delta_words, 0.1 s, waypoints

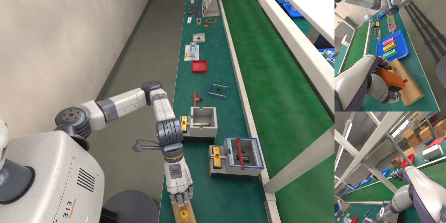R 138 387 -14, 11 16 98, 99 -7 -10, 96, tips 15 -12 123, 21 106 124, 4 106 125, -13 107 122, -28 104 102. L -46 595 156, -2 100 1, -14 -1 99, 63, tips 15 -8 125, 21 -86 126, 4 -85 125, -13 -86 122, -27 -88 109. Camera 774, -9 76 64, 99 12 0

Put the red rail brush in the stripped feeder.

R right 0 L up 45 near 1t500501500i500501500m500499500r500500500l500500500
